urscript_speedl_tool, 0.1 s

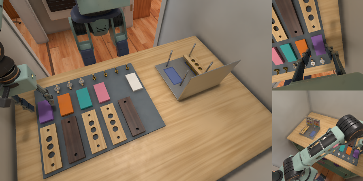R -341 530 261, 1 100 0, -91 1 -40, 61. Base. Camera 605, 4 84 53, 100 -5 0

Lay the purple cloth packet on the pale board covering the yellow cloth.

speedl(in_tool([-0.003, 0.009, 0.002, 0.00, 0.00, 0.00]), a=5)
rq_move(142)
set_base([0.000, 0.000, 0.00])
